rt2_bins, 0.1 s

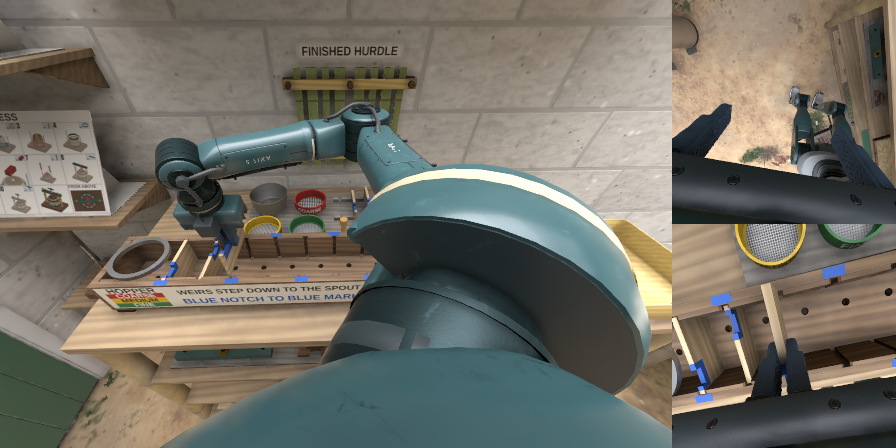R 461 -272 164, 10 -18 -98, -84 -54 1, 7. L 347 316 466, 0 0 -100, 0 -100 0, 110. Base. Head -59 42. Camera 72 -72 545, 38 -64 -67, -86 -51 0

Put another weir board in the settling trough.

0 127 127 126 128 128 128 255 128 128 128 128 128 128 0 128 128 128 128 128
